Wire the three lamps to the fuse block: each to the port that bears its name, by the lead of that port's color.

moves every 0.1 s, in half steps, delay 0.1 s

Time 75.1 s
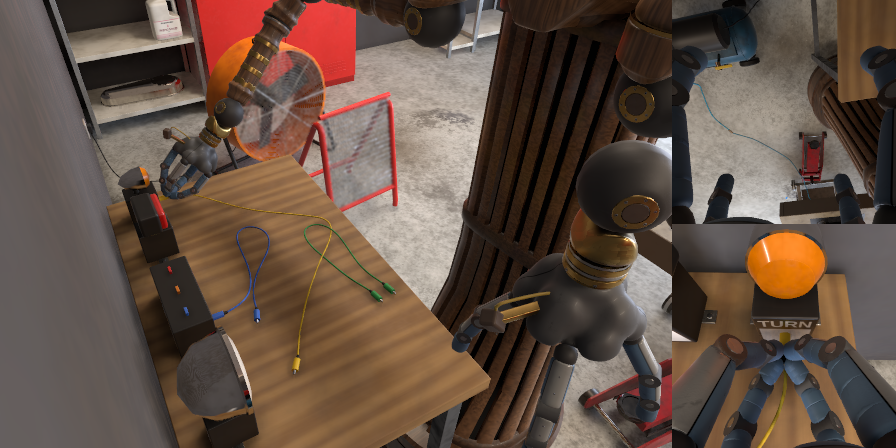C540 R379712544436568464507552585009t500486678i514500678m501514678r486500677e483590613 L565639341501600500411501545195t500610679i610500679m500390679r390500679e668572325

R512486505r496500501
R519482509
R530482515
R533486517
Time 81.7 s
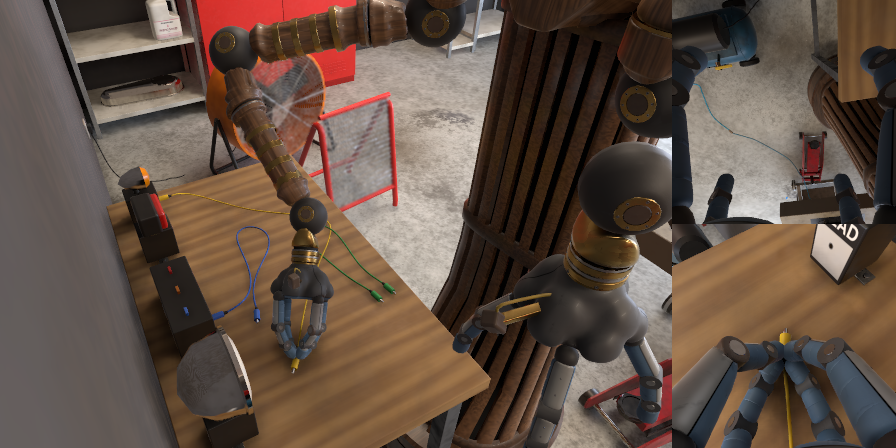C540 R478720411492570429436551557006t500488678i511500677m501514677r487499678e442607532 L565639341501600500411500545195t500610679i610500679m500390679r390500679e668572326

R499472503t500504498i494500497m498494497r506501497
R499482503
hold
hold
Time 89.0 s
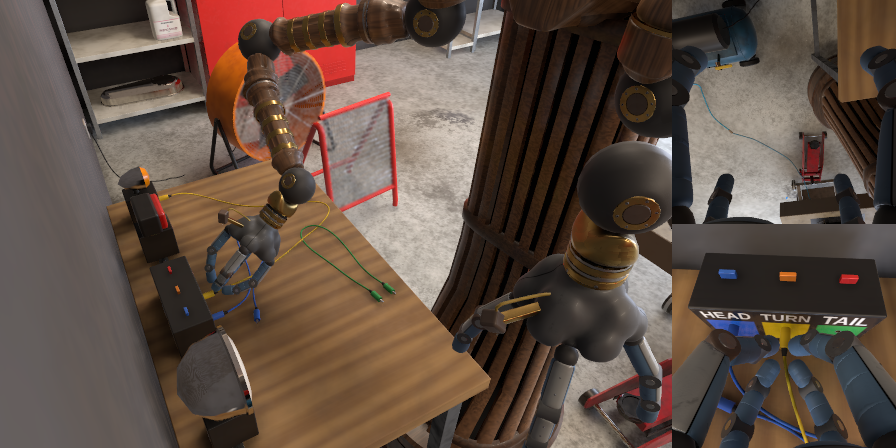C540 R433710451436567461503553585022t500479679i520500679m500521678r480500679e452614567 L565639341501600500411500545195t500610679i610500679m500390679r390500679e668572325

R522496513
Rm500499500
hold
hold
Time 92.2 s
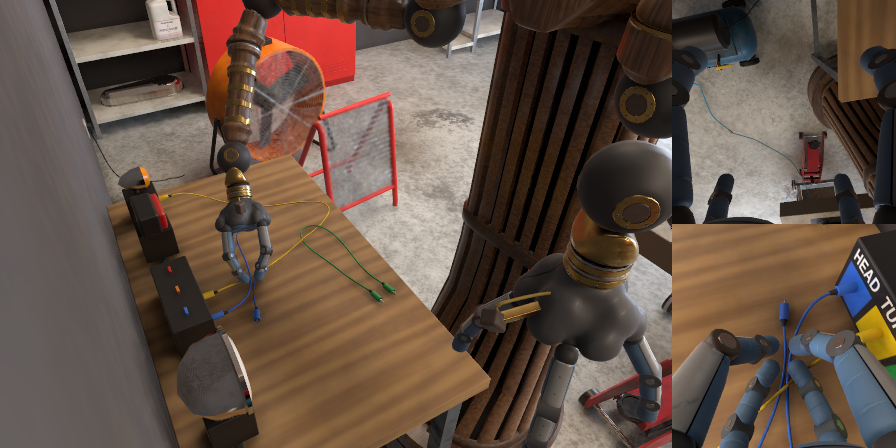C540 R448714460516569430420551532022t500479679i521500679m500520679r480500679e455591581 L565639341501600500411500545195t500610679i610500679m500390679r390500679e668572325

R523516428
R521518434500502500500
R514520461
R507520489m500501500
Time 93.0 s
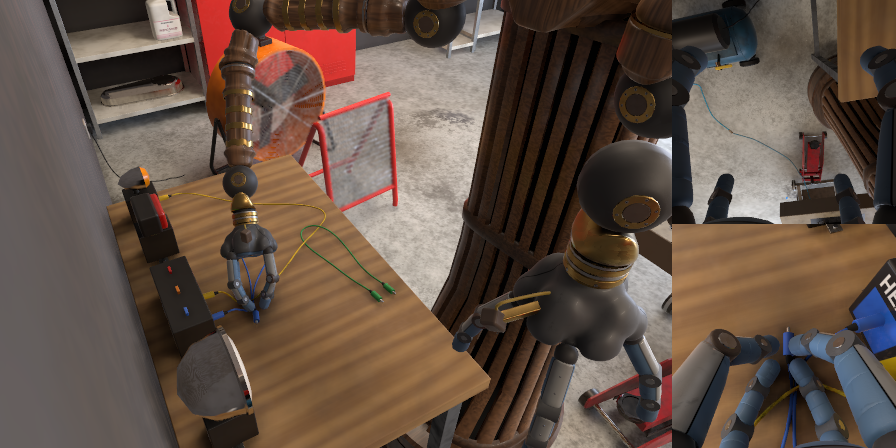C540 R452721445515569430421551533020t500480679i520500679m503520678r480500679e449597567 L565639342501600500411500545195t500610679i610500679m500390679r390500679e668572326

Rt500502500i498500500m497500501r501500500
Rt500504498i495500498m496498499r504501498
R503500498t500506497i492500496m496495497r507502496
R503498498
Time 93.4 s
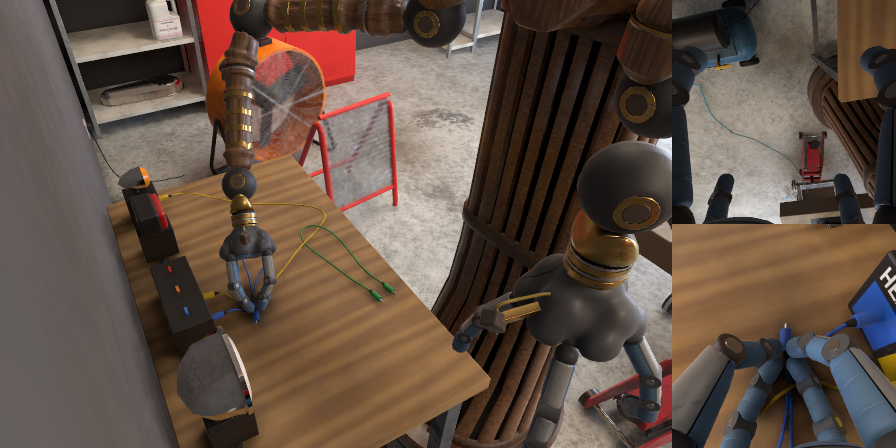C540 R451722445514570430420550534009t500485679i516500679m504513677r486498678e449598567 L565639341501600500411500545195t500610679i610500679m500390679r390500679e668572325

R504492500
R505486501i495501497
R504480500t500499502i500500502m498504503r496499503
R502474499t500499501i499500500m498501501r500500501
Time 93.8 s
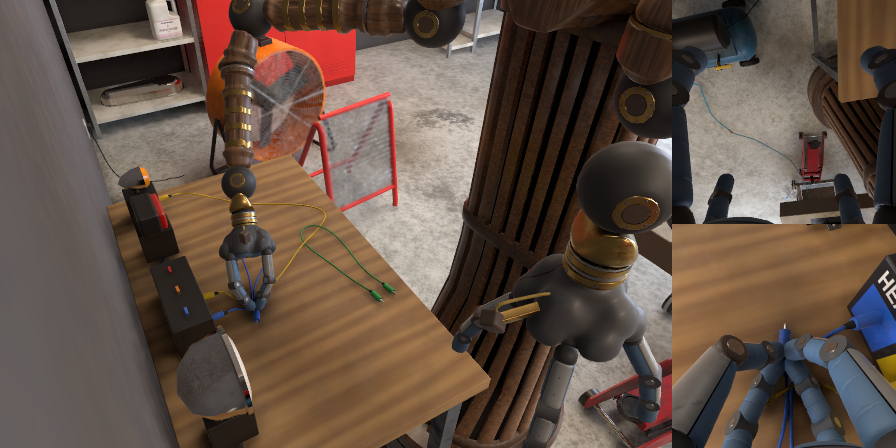C540 R452721445515570430421551533004t500488677i513500677m502512676r489500676e449597567 L565639341501600500411500545195t500610679i610500679m500390679r390500679e668572325

R500470500t500503498i494500497m499495498r506500497
R501472502t500499500i500501500m500501501r499500500
R501482502t500502499i497500499m500498499r502500499
Rt500505498i493500497m500495497r506500497
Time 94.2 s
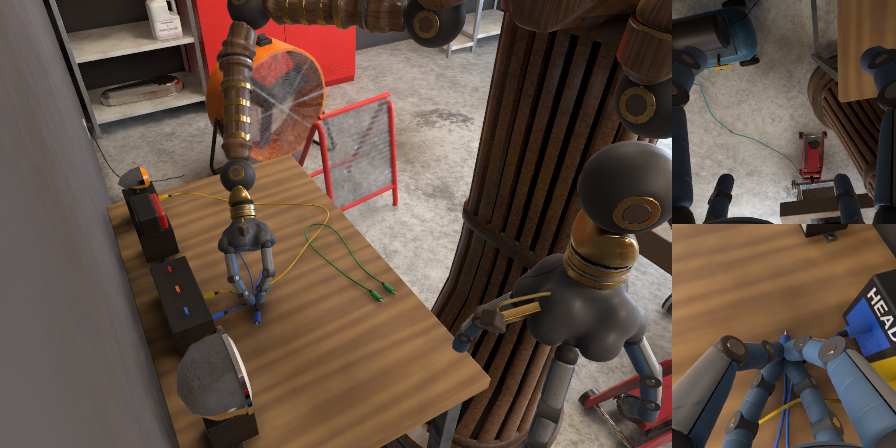C540 R452715445515570430421551534005t500488678i512500678m500513677r488500677e448592567 L565639341501600500411500545195t500610679i610500679m500390679r390500679e668572325

hold
Rt500502499i497500498m500499499r502500499
R503498501500502500500t500498501i502500501m500503502r498500501
R510496489500508500500t500501500i498500499m500499500r502499499
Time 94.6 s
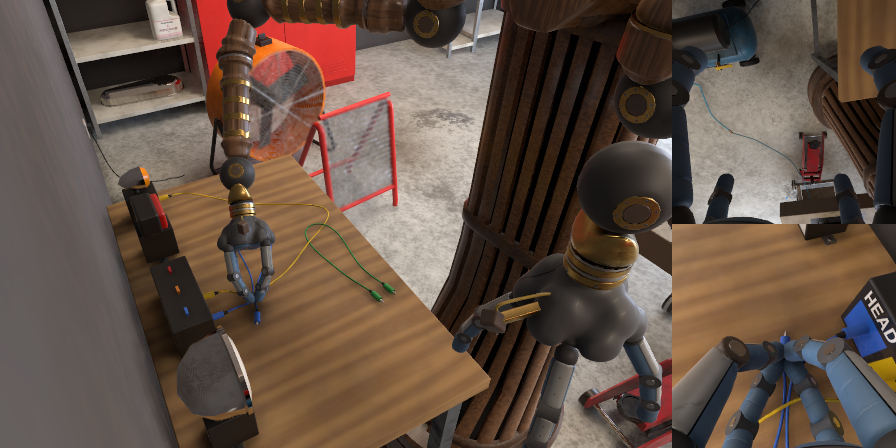C540 R452715445515569430421551533004t500489678i512500678m500512677r488501677e448591568 L565639341501600500411500545195t500610679i610500679m500390679r390500679e668572325

R519494477500516500500m500498499
R529494462500524500500t500503498i494500497m500495497r505500497
R533494453500530500500t500499500i500500501m500500501r499500501e482500450
R536494446500534500500t500501500i498500500m500499500r501500500
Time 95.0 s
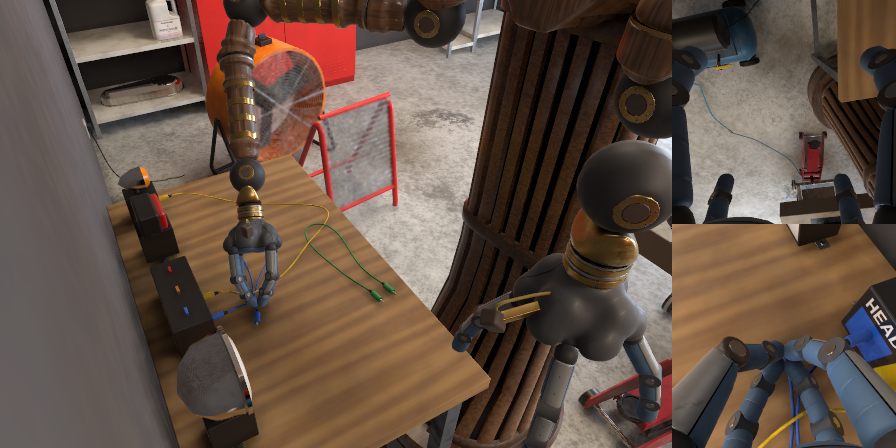C540 R455714440507569428425551542005t500488678i512500678m500513677r488500677e447590563 L565639341501600500411500545195t500610679i610500679m500390679r390500679e668572326

R537496445501536502500t500502499i497500498m500498499r502500499
R539496444499538503500t500504498i495500496m500495497r505500497
R538496443498538501500t500499501i501500501m500499501r500500501
R537496441500538500500t500499501i501500501e491554422
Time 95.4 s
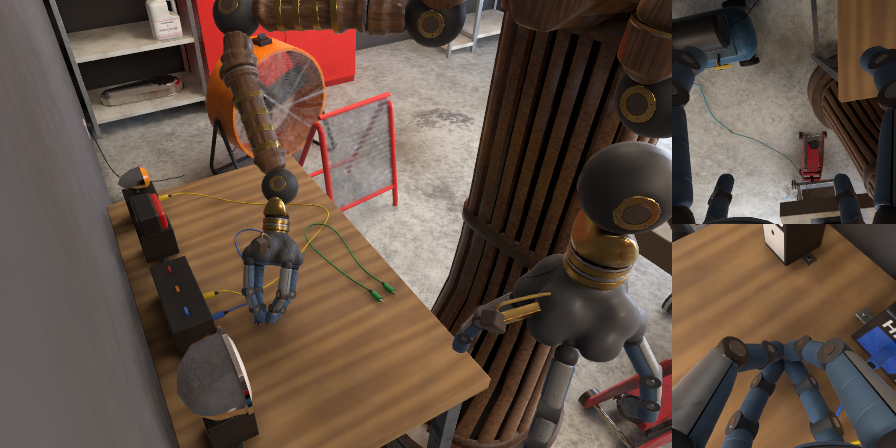C540 R462713427488569429439551560005t500488678i512500678m500513678r488500678e443593549 L565639341501600500411500545195t500610679i610500679m500390679r390500679e668572325

R537496441500538500500e496564419
R536496439500538500500e503572415
R532498440499538503500
R531498438499538503500
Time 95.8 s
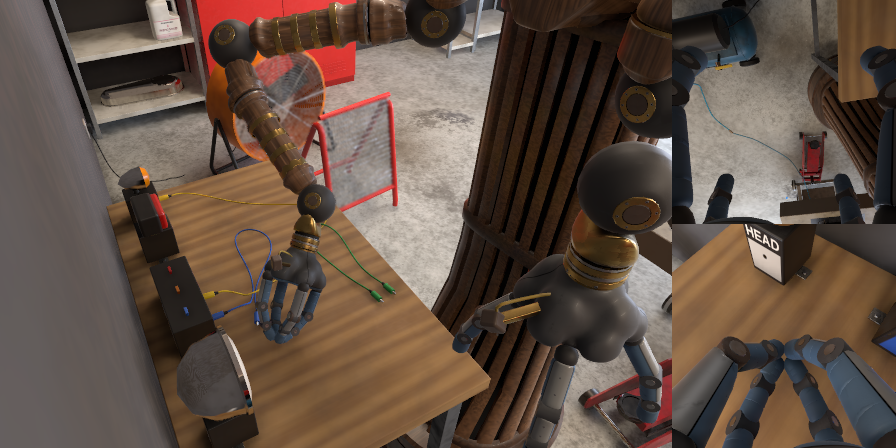C540 R469713415469570435459551575007t500487679i513500679m500513679r487500679e442606532 L565639341501600500411500545195t500610679i610500679m500390679r390500679e668572325

R530498436500538500500
R526496434500536500500
R520496432499536503500
R516498433499536503500
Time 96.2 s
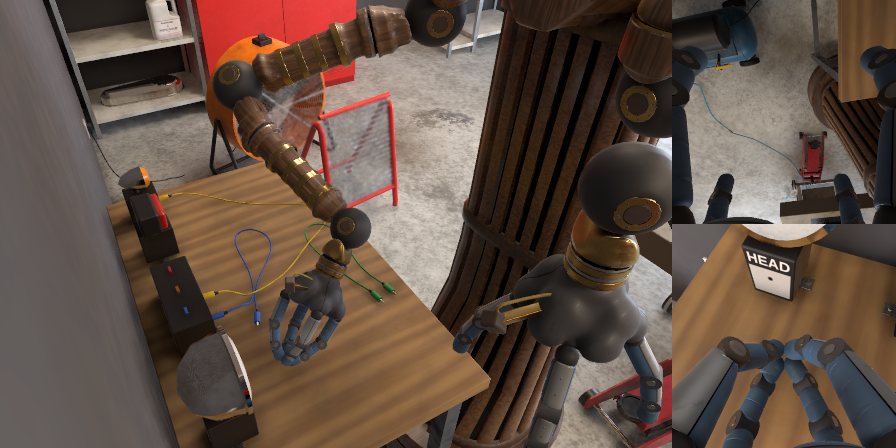C540 R474712401453570447481551584007t500487679i513500679m500513679r487500679e446621512 L565639341501600500411500545195t500610679i610500679m500390679r390500679e668572325

R508498435498534501500
R494498446498524501500
R482498462498514501500
R484496481498506501500
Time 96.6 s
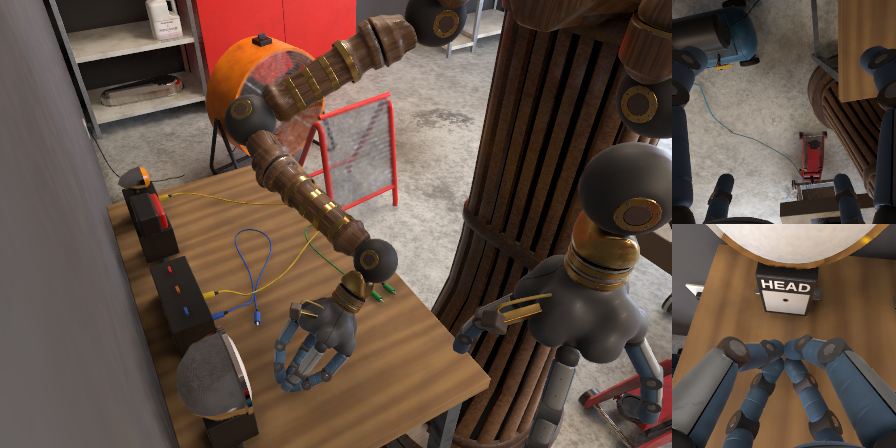C540 R475712388441570459500551586007t500487679i513500679m500513679r487500679e454631493 L565639341501600500411500545195t500610679i610500679m500390679r390500679e668572325

hold
R501498502
R501498502500500500500
hold
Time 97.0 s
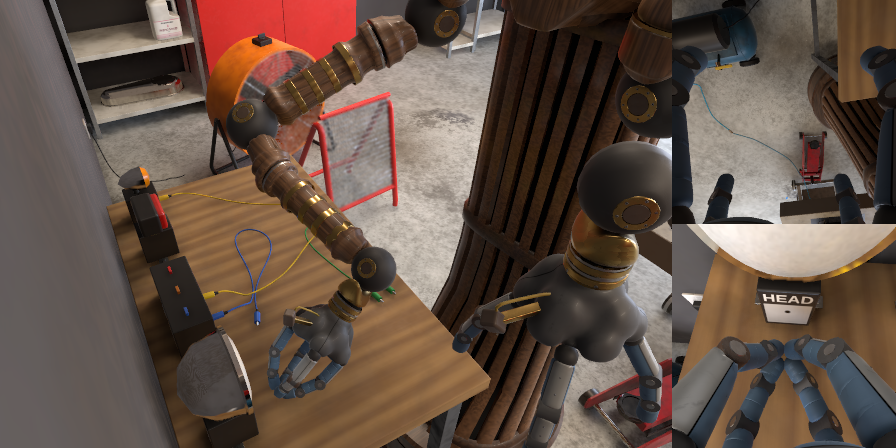C540 R473712385440569461503551586007t500487679i513500679m500513679r487500679e455631491 L565639341501600500411500545195t500610679i610500679m500390679r390500679e668572325

hold
R496486516498494501500t500498500i502500500m500502500r498500500
R488472535498486501500t500492500i508500500m500507500r492500500e474476550
R481470558500478500500
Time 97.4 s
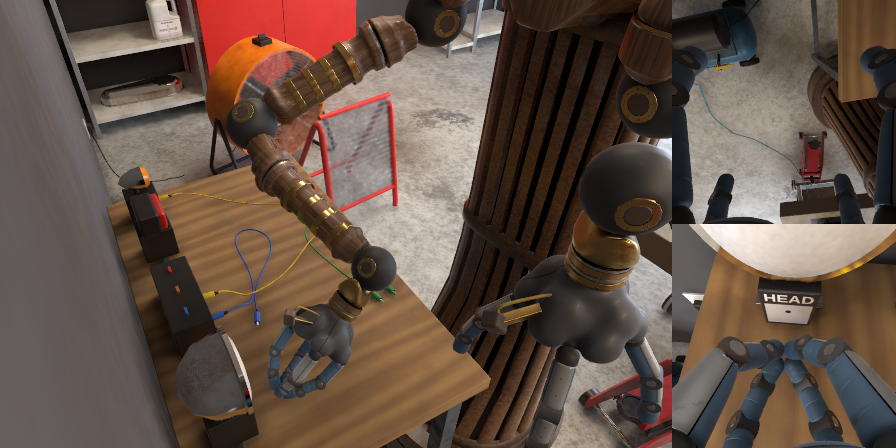C540 R473711386440569460501551586008t500486679i513500679m500514679r487500679e454630492 L565639341501600500411500545195t500610679i610500679m500390679r390500679e668572325

R476478574500470500500m500506500
R472482582499466498500
R470486587499464498500
R471492589500462500500
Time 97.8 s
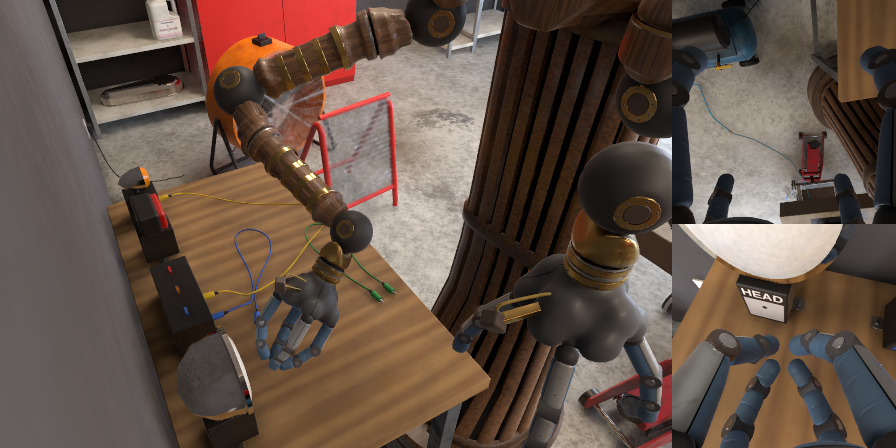C540 R468706399449569448484551584022t500479679i521500679m500520679r479500679e445619513 L565639341500600500411500545195t500610679i610500679m500390679r390500679e668572325

R471494589500462500500e486420622
R470496587502464499500e497426620
R470498587502464499500e505424611
R470500587499462498500
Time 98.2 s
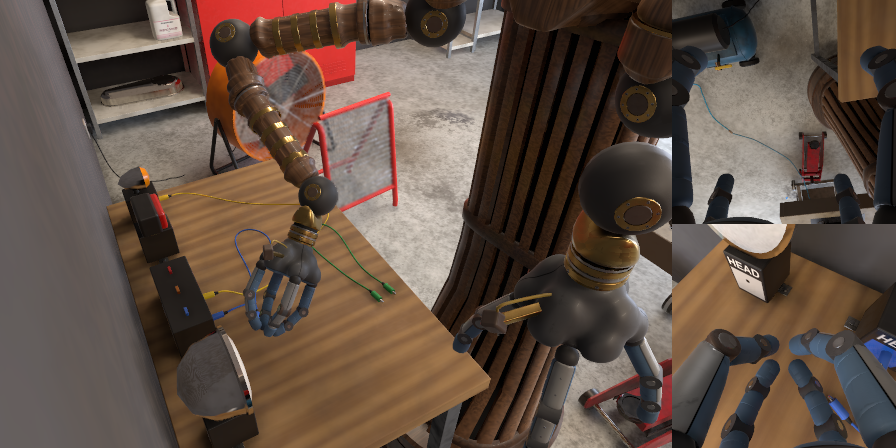C540 R463705418465569437461551577023t500479679i521500679m500521679r479500679e442603540 L565639341500600500411500545195t500610679i610500679m500390679r390500679e668572326

R469502586499462498500
R469504586499462498500
R471506584500462500500
R470510583502462499500
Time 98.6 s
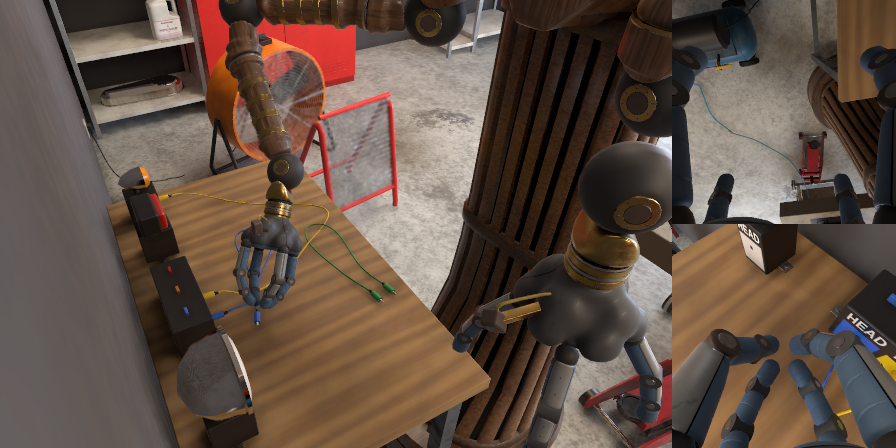C540 R457705435484569429442551563023t500479679i521500679m500521679r479500679e446589561 L565639341500600500411500545195t500610679i610500679m500390679r390500679e668572325

R471514580502462499500
R471518573500464500500
R473524565499468498500
R481528546499476498500
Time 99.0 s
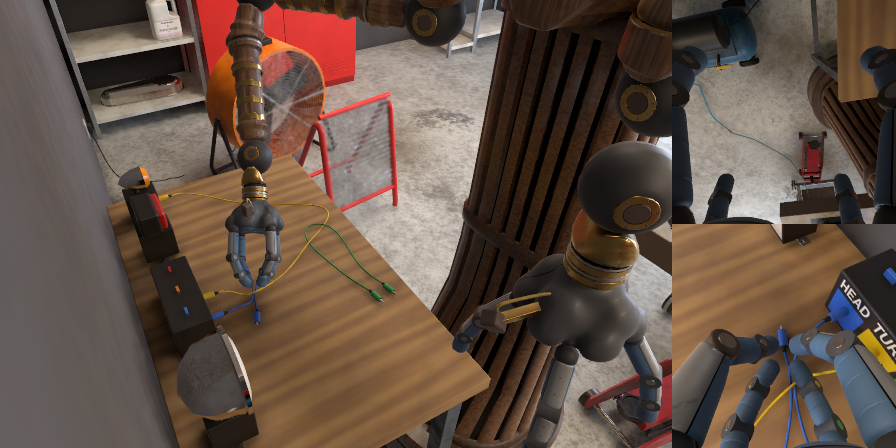C540 R451708452504569428426551545023t500479679i521500679m500521679r479500679e452585576 L565639341500600500411500545195t500610679i610500679m500390679r390500679e668572325

R489530525500484500500
R498520508
R499508503
R503500501
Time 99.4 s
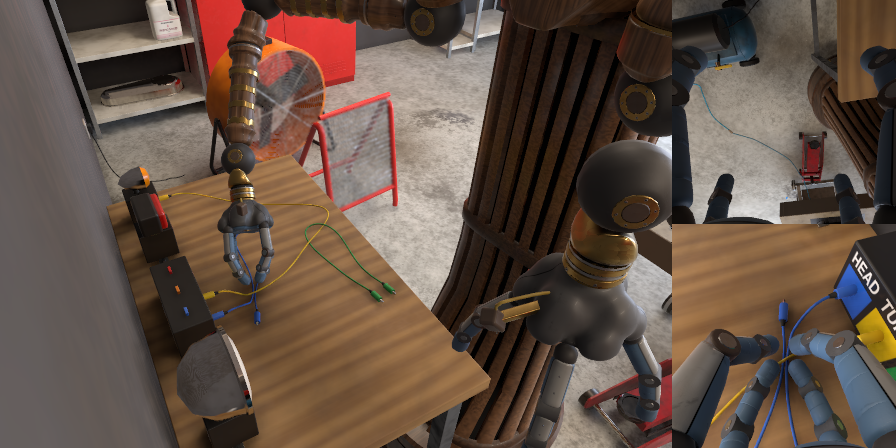C540 R449714459513569429421551535023t500479679i521500679m500521679r479500679e455591581 L565639342501600500411500545195t500610679i610500679m500390679r390500679e668572325

hold
hold
hold
R511506471502502499500
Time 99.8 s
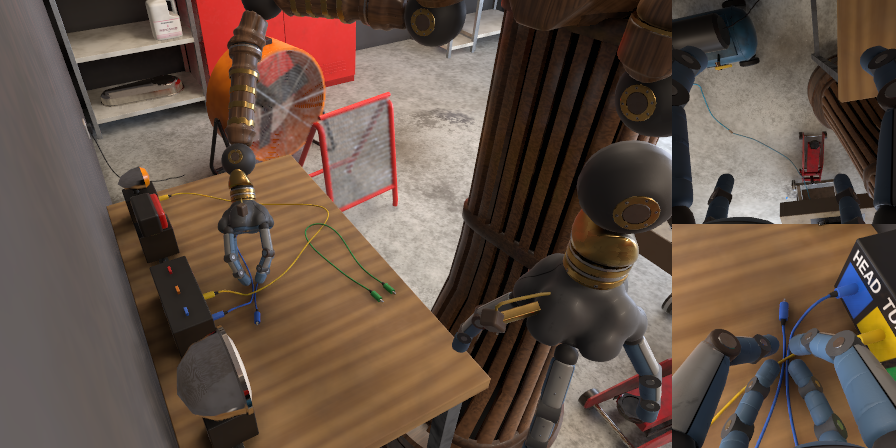C540 R449714459513569429421551535023t500479679i521500679m500521679r479500679e455591581 L565639341501600500411500545195t500610679i610500679m500390679r390500679e668572325

R519512438502504499500
R523514424500506500500
R520514432500506500500
R516516460
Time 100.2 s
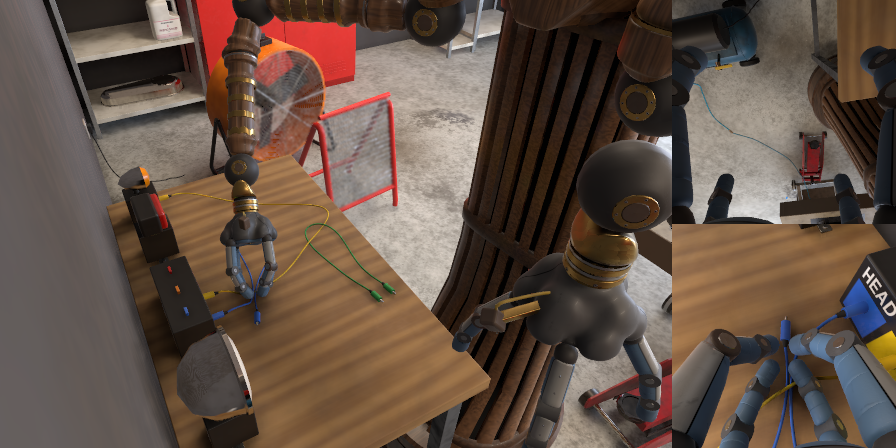C540 R452717448512569429423551537023t500479679i521500679m500521679r479500679e450593571 L565639341501600500411501545195t500610679i610500679m500390679r390500679e668572325

R507518489
R501516502
R500512504t500504500i497500500m500497500r504500500
R498512504t500506500i495500500m499495500r506500500
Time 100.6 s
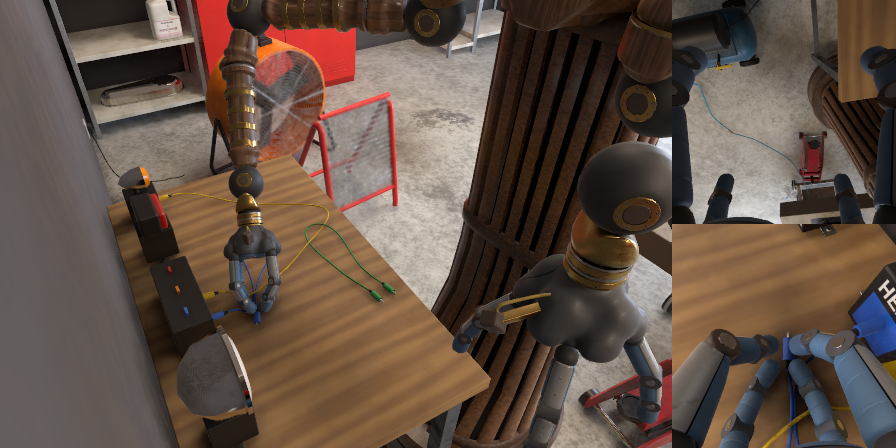C540 R454720443511569429423551538022t500479679i521500679m501521679r479500679e448596566 L565639341501600500411500545195t500610679i610500679m500390679r390500679e668572325

R495512503i494500500m498495500
R498508501t500503499i496500498m498497499r504500498
Rt500505497i492500496m498494497r507501496
R503500501t500506497i492500496m497494497r508501496
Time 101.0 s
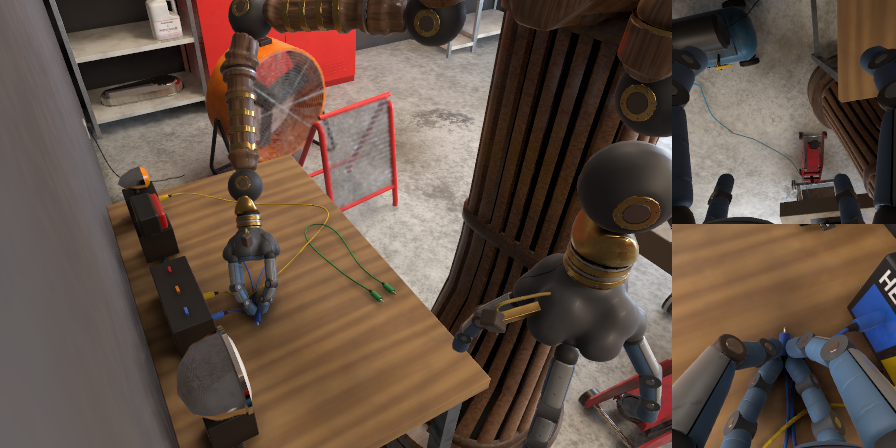C540 R453722443511569429423551538009t500485679i516500679m503513678r486499678e448598566 L565639341501600500411500545195t500610679i610500679m500390679r390500679e668572325

R501494502i492500497
R501490502m497495498
R503486501
R503480501t500504498i495500497m498494497
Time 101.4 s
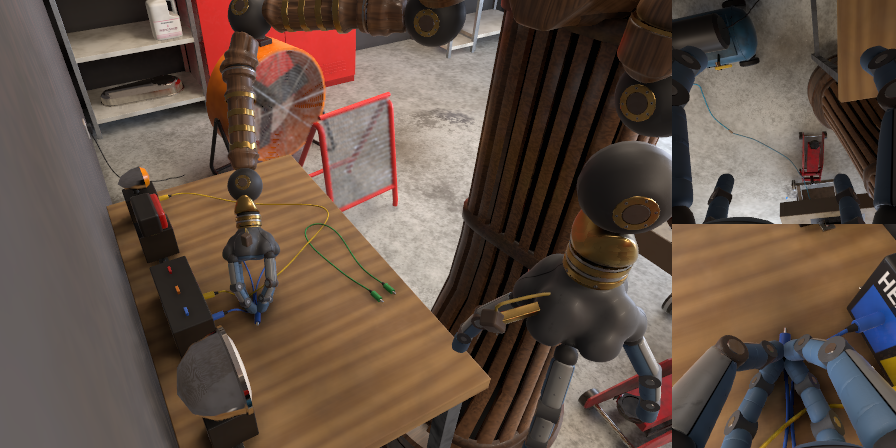C540 R453722443511569429423551538005t500488678i512500677m502512677r488499678e448598566 L565639341501600500411500545195t500610679i610500679m500390679r390500679e668572325

R500474500
R498472501
R501472502
R503480501500500500500
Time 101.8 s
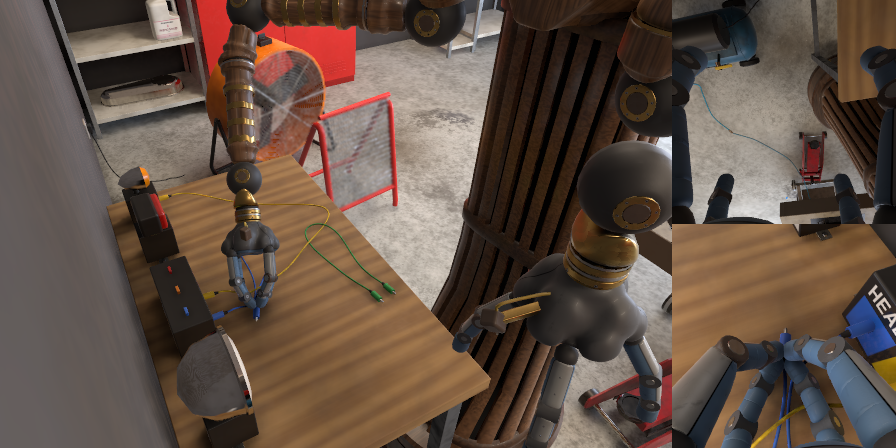C540 R452717443511569429423551538005t500488678i512500677m501512677r488499678e448593566 L565639341501600500411500545195t500610679i610500679m500390679r390500679e668572325

hold
hold
hold
hold
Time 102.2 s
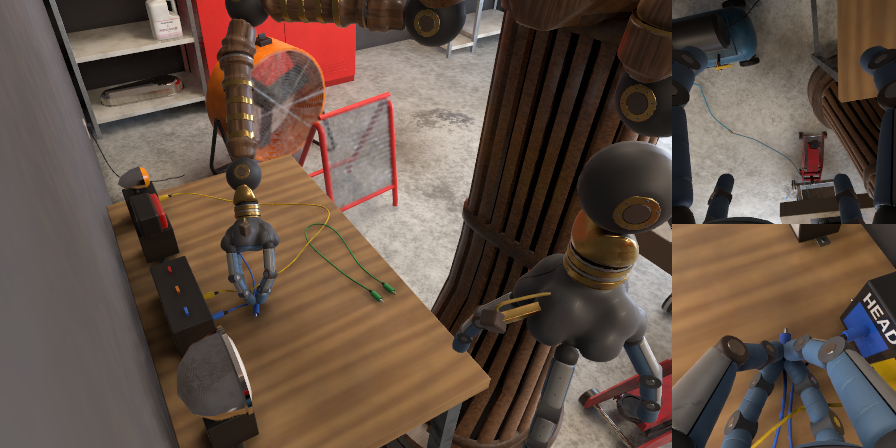C540 R453714443511570429423551538005t500488678i512500677m501512677r488499678e448590566 L565639341501600500411500545195t500610679i610500679m500390679r390500679e668572325

R508496490500508500500
R519494477500516500500
R528492465500524500500e489506469
R532494456501530502500
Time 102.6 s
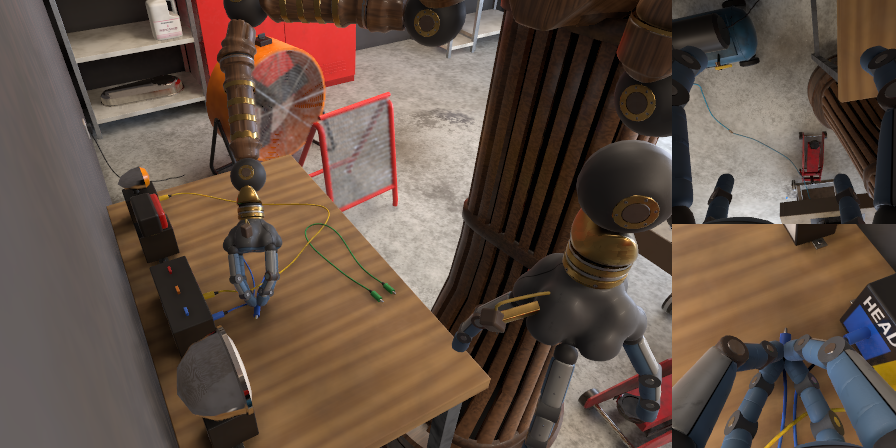C540 R454714440507569428426551543005t500488678i512500677m501512677r488499678e447590564 L565639342501600500411500545195t500610679i610500679m500390679r390500679e668572325

R537496448501534502500
R539496444498534501500
R537496445498536501500
R537496445500536500500
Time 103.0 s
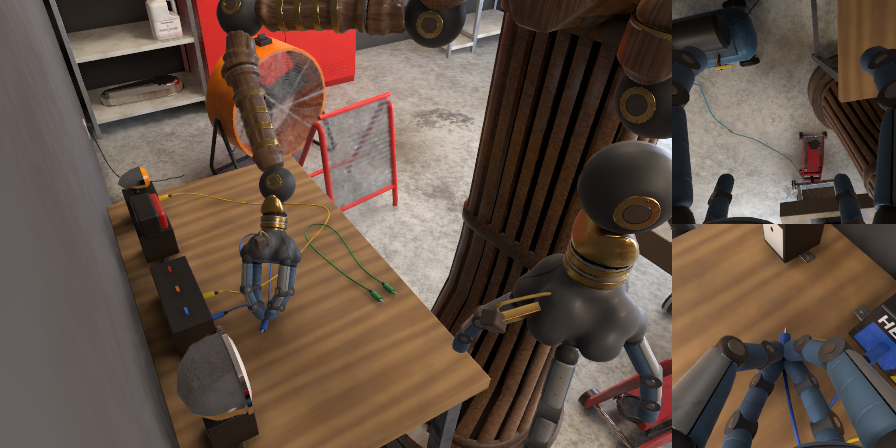C540 R461713429490570429438551559005t500488678i512500677m501512677r488499678e444595554 L565639341501600500411500545195t500610679i610500679m500390679r390500679e668572325

R536496444500536500500e495564429
R535498442499536503500e502578425
R534498443499538503500e507582417
R533498441500538500500e512578410
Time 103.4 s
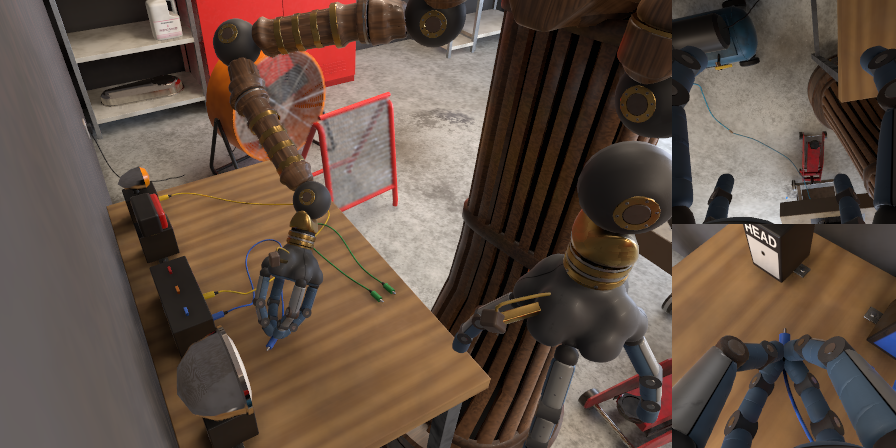C540 R468713417471570434456551574005t500488678i512500677m501512677r488499678e443608539 L565639341501600500411500545195t500610679i610500679m500390679r390500679e668572325

R531498438500536500500e519578405
R528498437499536503500e525578401
R525498436499536503500e533574399
R522496436499536503500e540568398
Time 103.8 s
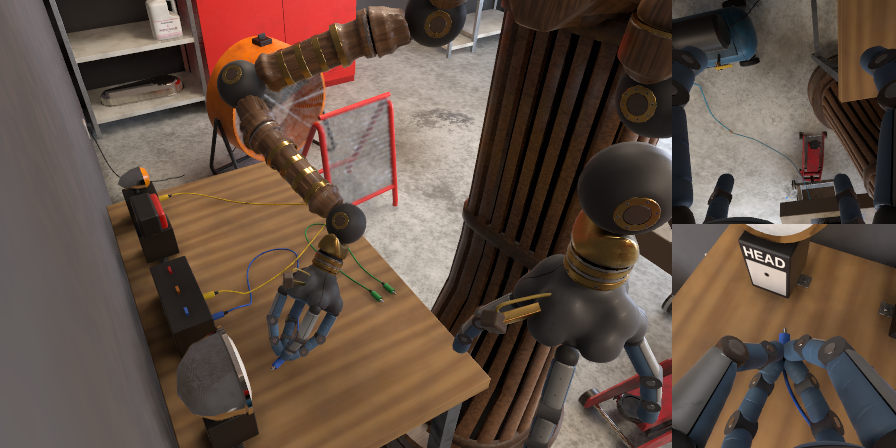C540 R474713404454570445478551583005t500488678i512500677m501512677r488499678e447624519 L565639341501600500411500545195t500610679i610500679m500390679r390500679e668572325

R514496436498534501500
R506498439498532501500
R493498448500524500500
R485498462500514500500
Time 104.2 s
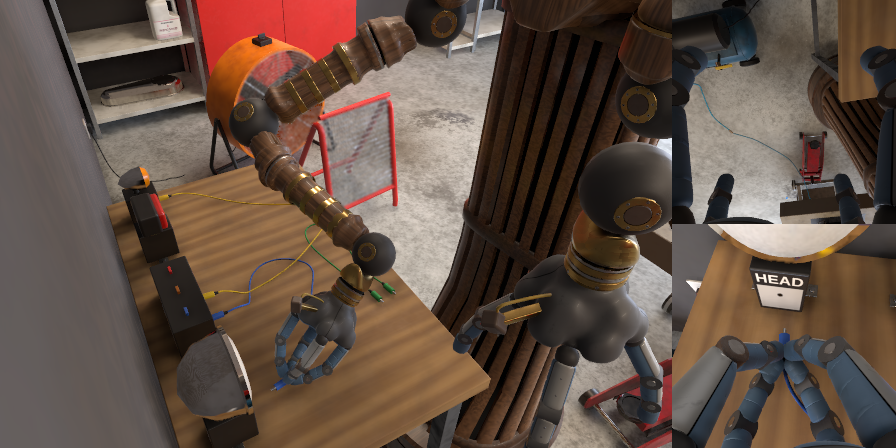C540 R476712390442570458499551586005t500488678i512500677m501512677r488499678e455637499 L565639341501600500411500545195t500610679i610500679m500390679r390500679e668572325

R484498481
hold
R499498503498500501500
hold
